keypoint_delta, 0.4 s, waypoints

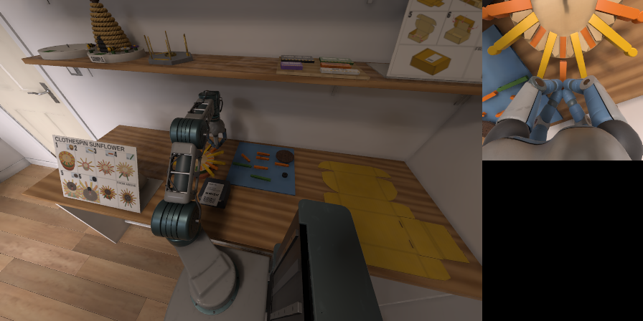R -136 565 715, -1 100 -1, -11 1 99, 4, tips 0 -13 158, 14 0 158, 0 11 158, -11 0 157. Base. Head -78 44. Camera 675, 0 69 72, 100 0 0

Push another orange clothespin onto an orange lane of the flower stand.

R489500485499500505500500496t500508496i489500495m500492496r506500497 B500500500 E500500
